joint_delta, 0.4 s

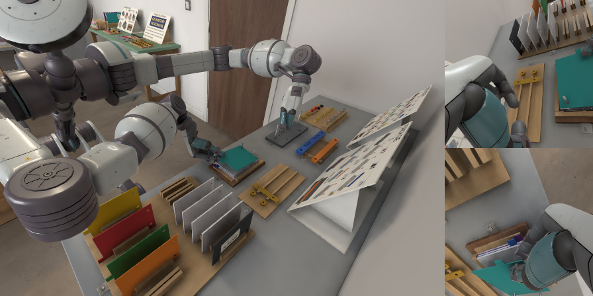R joints 126 1 -96 120 -133 83 100, 566 299 58, 86 45 -24, -27 0 -96, 0, tips 22 48 153, 26 69 155, 9 56 79. L joints 130 75 -81 87 120 -81 -54, 713 488 161, 0 0 -100, -38 93 0, 12, tips 24 -35 133, 26 -81 135, 8 -54 93. Torso joints 273. Base. Camera 948 -196 584, -47 63 -62, 77 64 6

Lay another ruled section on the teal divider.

R503501539459628503444505t500492500i498508500m500501510 L500500500500500500500499t500500500i500500500m500499499 B500500500
